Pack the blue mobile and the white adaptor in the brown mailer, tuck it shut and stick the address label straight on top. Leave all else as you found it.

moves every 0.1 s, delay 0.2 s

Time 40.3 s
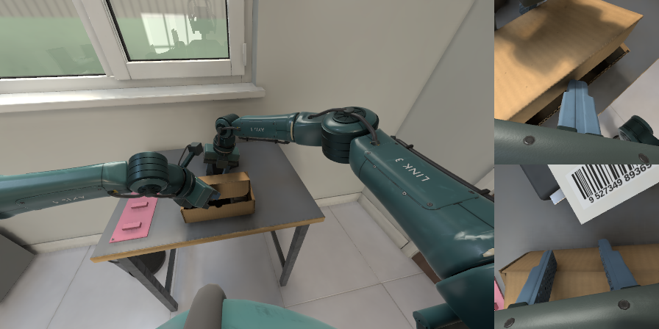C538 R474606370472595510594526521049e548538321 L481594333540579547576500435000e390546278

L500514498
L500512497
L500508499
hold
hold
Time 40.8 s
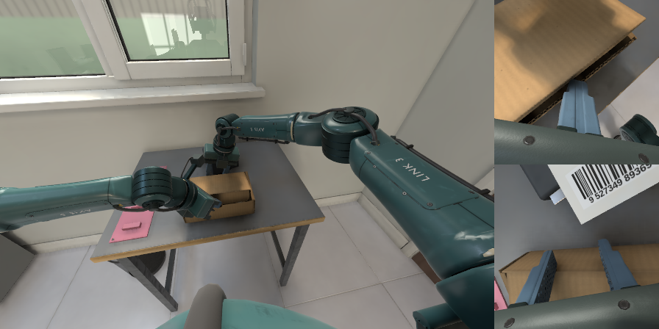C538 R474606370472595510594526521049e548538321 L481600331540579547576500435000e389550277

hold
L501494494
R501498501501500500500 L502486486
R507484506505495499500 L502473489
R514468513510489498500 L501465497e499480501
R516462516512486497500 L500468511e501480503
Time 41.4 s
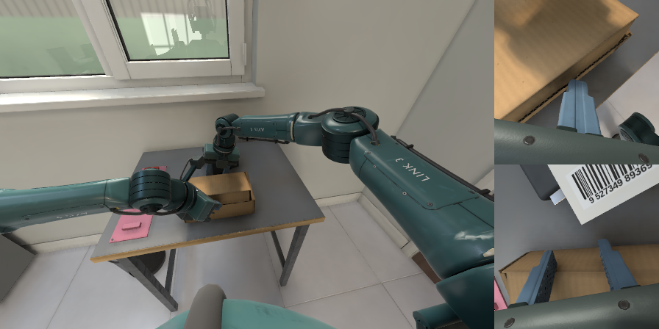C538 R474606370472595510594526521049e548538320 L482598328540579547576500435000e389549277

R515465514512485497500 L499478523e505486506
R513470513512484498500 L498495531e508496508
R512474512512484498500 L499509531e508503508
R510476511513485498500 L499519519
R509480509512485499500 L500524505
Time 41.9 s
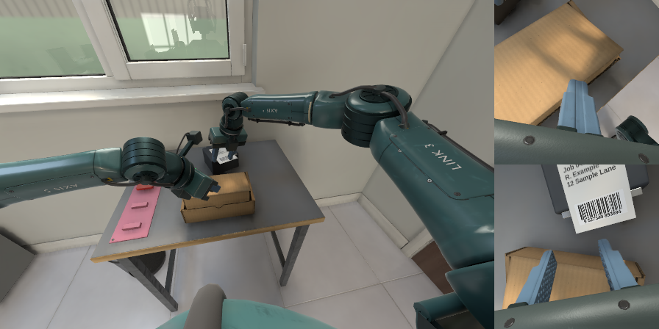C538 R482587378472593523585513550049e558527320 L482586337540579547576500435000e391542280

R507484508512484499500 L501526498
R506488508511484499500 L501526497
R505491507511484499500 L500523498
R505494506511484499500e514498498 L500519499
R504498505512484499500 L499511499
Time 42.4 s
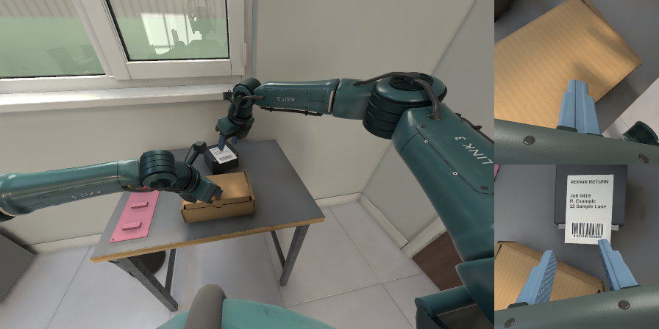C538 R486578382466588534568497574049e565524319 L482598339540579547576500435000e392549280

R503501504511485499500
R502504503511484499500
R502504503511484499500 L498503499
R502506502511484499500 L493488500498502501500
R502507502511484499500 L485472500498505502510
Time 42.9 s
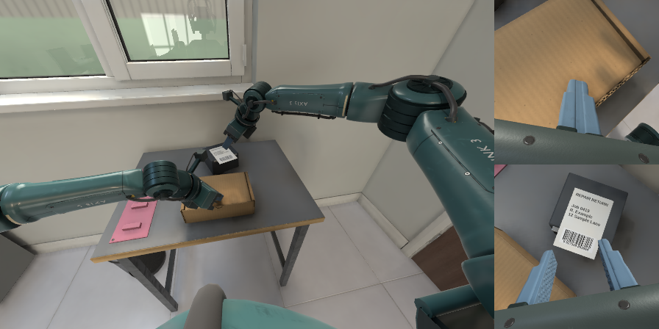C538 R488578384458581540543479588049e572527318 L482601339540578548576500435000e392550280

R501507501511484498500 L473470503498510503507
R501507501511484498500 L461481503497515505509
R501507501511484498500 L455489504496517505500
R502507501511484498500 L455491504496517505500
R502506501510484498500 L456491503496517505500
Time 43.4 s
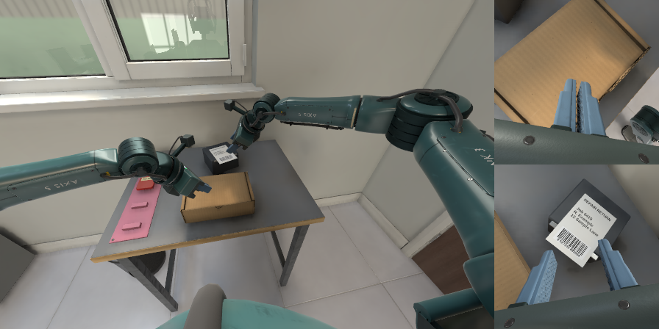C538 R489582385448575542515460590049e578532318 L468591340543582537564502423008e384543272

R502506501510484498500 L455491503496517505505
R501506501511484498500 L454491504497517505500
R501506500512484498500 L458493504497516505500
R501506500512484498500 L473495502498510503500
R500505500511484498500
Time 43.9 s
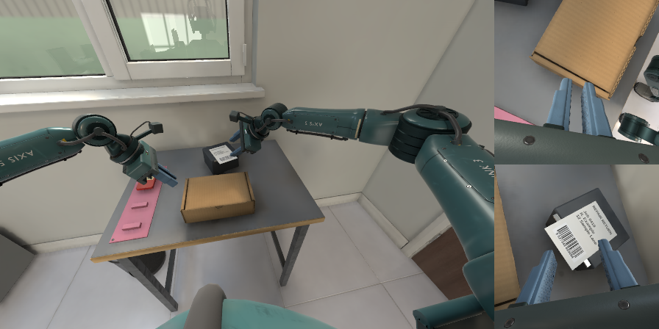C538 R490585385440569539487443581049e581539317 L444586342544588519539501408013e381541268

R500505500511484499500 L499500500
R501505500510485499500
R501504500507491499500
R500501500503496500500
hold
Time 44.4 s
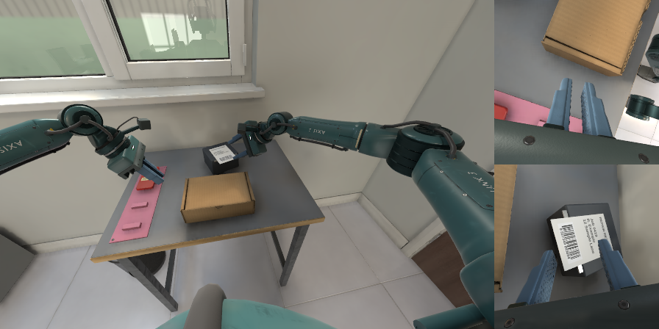C538 R490588385432565534466431564049e583545316 L440585342543589515533500406013e381541268

hold
R494511502
R488521505500501500500
R484524506
R485517507
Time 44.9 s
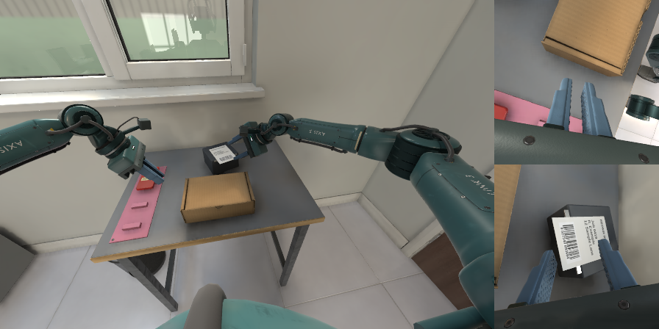C538 R488591386431564534464429561049e580549317 L440585343543589515533500406013e381541268

R491509504
R497503502
hold
R500500500500500500460
R500500500500500500460
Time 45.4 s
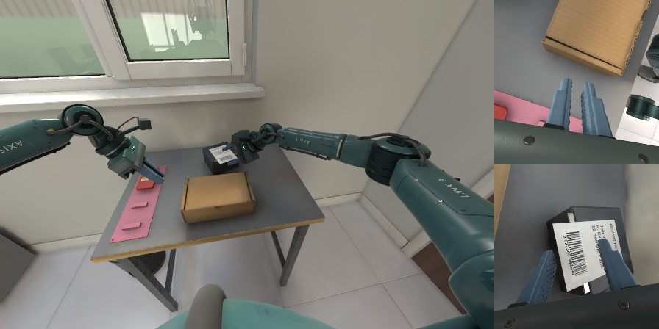C538 R484597388431564534464429561049e575551318 L440585342543589515533500406013e381541268

R500500500500500500460
R500500500500500500465
hold
hold
R500500500
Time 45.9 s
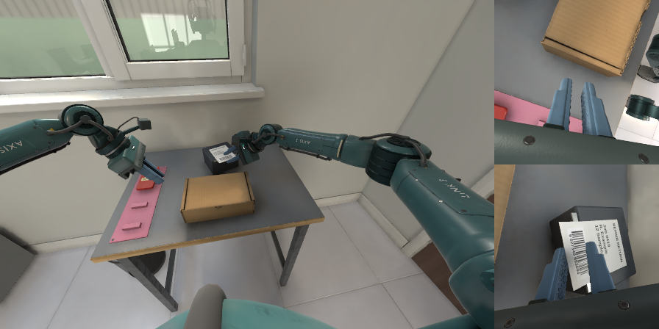C538 R484597387431564534464429561017e575551318 L440585343543589515533500406013e381541268

hold
R502506496
R502500496
R503492496
R502483497e503485501
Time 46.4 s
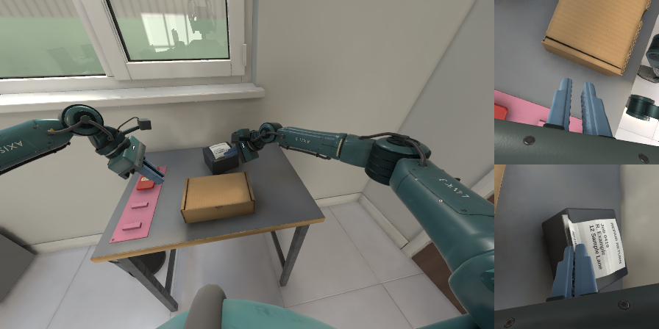C538 R483596389430563535465428560000e576551318 L440585342543589515533500406013e381541268

R501475499
R499468501
R498462503
R498459503
R498462503
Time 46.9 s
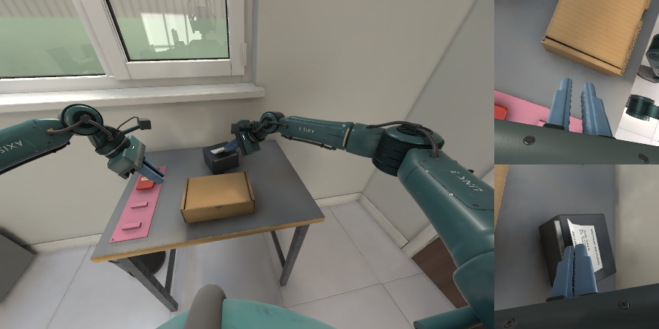C538 R484584388431564534465429561000e576542318 L440585342543589515533500406013e381541268

R499476502
R499491501
hold
hold
R499502481500505499500
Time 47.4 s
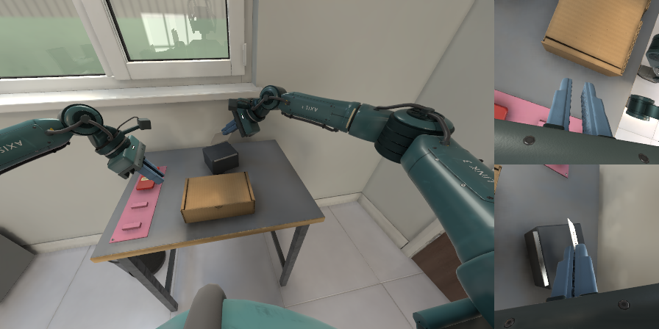C538 R483571389431564534465429561000e575538319 L440585342543589515533500406013e381541268

R498505460500510499500
R497506449500512500500
R497508449499512500500
R497508450499512500500
R498507451499512500500
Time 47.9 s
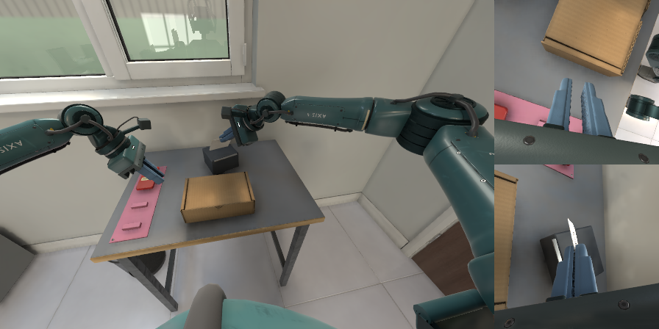C538 R482573373437564543473429565000e583528315 L440585342543589515533500406013e381541268

R497507451499512500500
R497508455500511500500 L502501501
R498513469500508500500 L516503507500502501500e509498513
R499518484 L531506514500505501500e518498524
R501521491499502500500 L539507517500506501500
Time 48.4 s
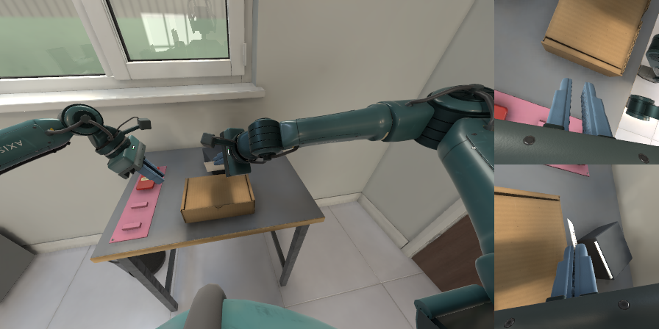C538 R480577348447564555486429569000e583529316 L441585343543589515533500406013e382541270

R501520491 L540508517500506501500
R502518490 L539508517501506502500
R502518490e500510501 L539508517501506502500
R502519491e499510501 L539507517501506501500
R501519493e500513501 L537507515501505501500
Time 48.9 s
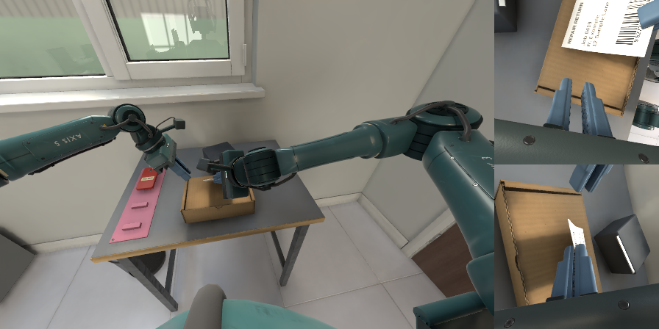C538 R481587343448564556489429570000e582536317 L461589352542590511522501403013e397542285

R501512496e500509501 L523505510
Re500502499 L508502503500501500500
L500500500
hold
hold
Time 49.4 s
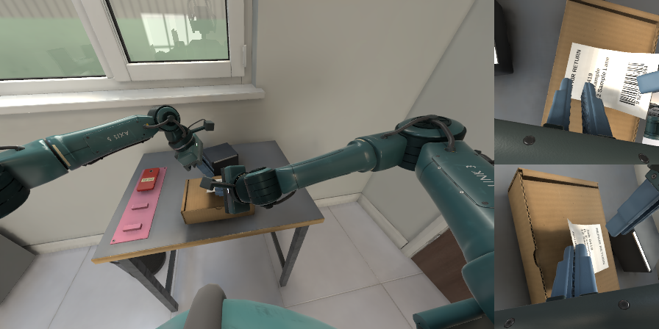C538 R481593341448564556488429570000e582539317 L473592357541591508516502401013e406543291

hold
L512510500
L523519499
L521522499
R500500500500500500512 L510518501
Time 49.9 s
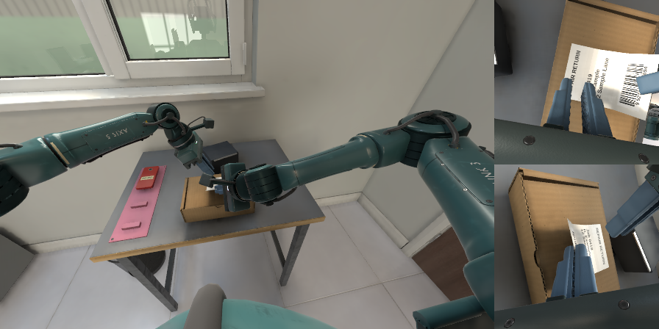C538 R481592340448564556488429570000e582538317 L476593356542591508516502401013e409544292

R499500500 L503513501
L501509500
hold
R501500499
R505499492 L500506500
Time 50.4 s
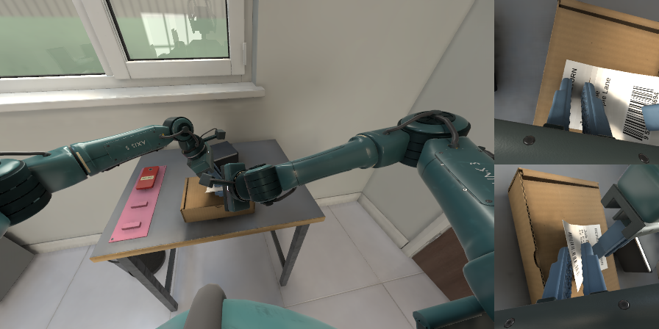C538 R481592341448564556488429570012e581538317 L481600357542590509516502401013e411547293

R511496485500500500506
R519491486
R526487492500500500512 L500504499
R531485499e532485484 L501495495
R532484503500500500509 L502486489
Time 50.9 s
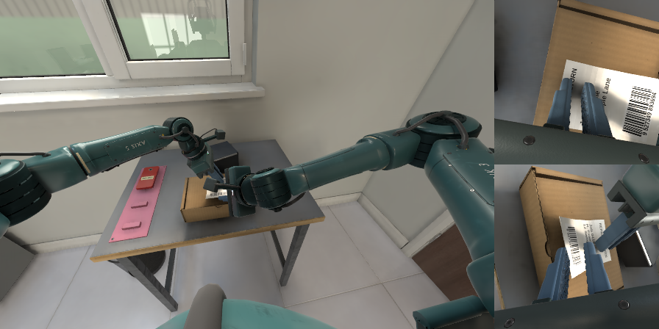C538 R487590335448564556488429570022e589537314 L481600357542590509516502401013e411547293

R533483504 L504489477
R534484504500500500509 L505502467
R534483505 L504513475500500500500
R531484504 L502517490
R520490503 L500513499
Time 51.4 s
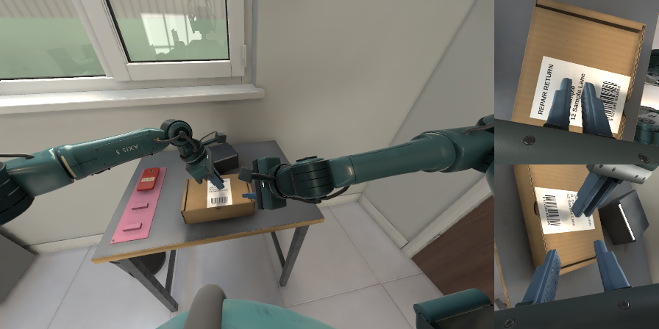C538 R504583336448564556489429570044e608533301 L482600346541591509516502401013e404546289

L500505500
R500501502 L500497498
L501490495
L502491489
L503500484
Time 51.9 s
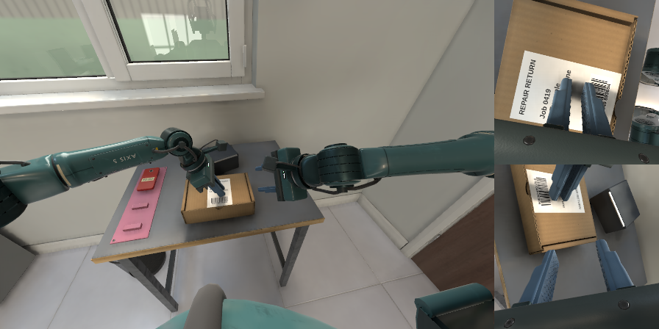C538 R511579337448564556489429570044e613532296 L483602345542591509516502401013e404547289

L502509488
L501512495
L500508499
hold
L499505500
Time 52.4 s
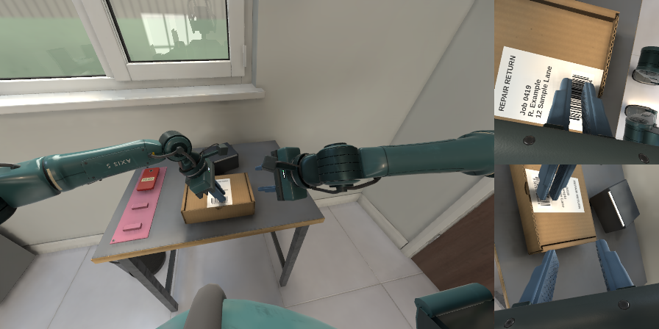C538 R511579337448564556489429570044e613532296 L484602340542590509516502401013e402547288

hold
L498501500499500501503
L494484500
L486465500500500500512
L472459498
L458470496500500500514
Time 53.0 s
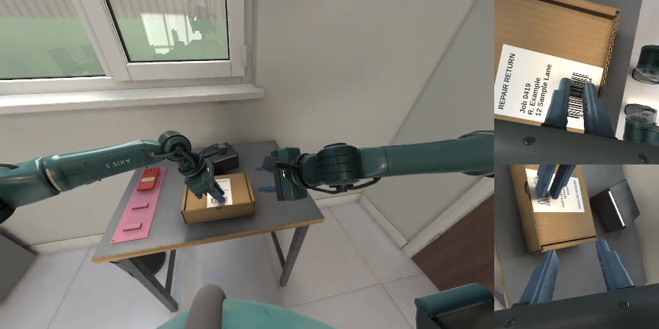C538 R511579337448564556489429570044e613532296 L482598340541591509516502401020e400544286

L451477496
L450478496500500500513
L450478496
L452480496
L470487498
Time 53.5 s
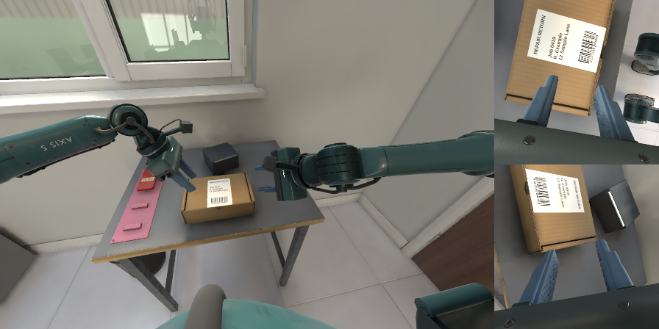C538 R511579337448564556489429570044e613532296 L459583338542590510517503401049e386539274

hold
L500500500
hold
hold
hold
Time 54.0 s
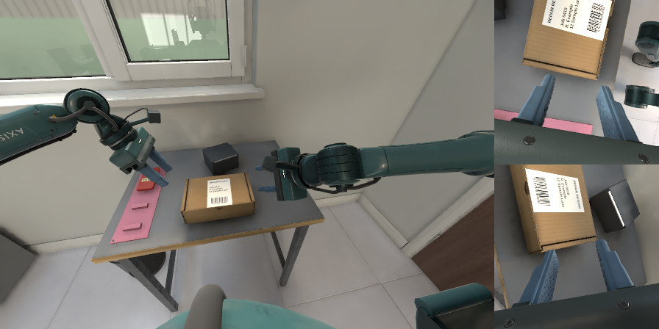C538 R511579337448564556489429570044e613532296 L448578337541591509517503401049e383538270

hold
hold
hold
hold
hold
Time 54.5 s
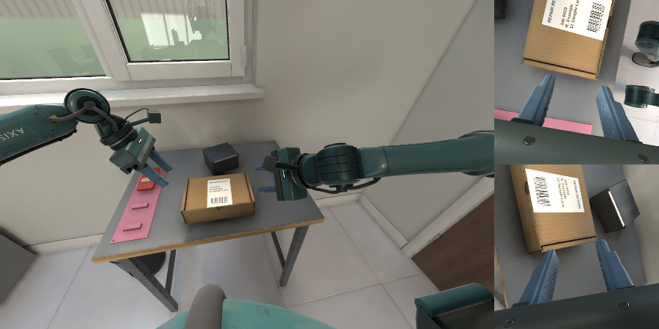C538 R511579337448564556489429570044e613532296 L449578337541591509517502401049e383538271

hold
hold
hold
hold
hold
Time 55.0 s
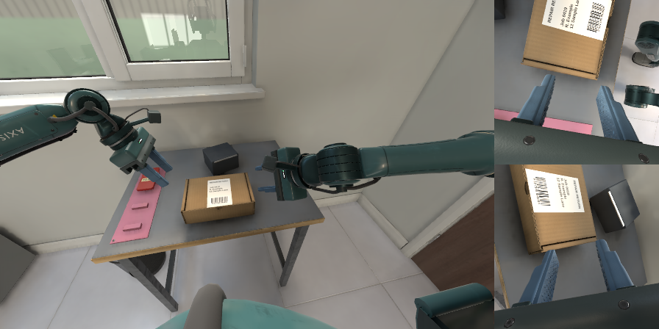C538 R511579337448564556489429570044e613532296 L449578337541591509517502401049e383538271

done
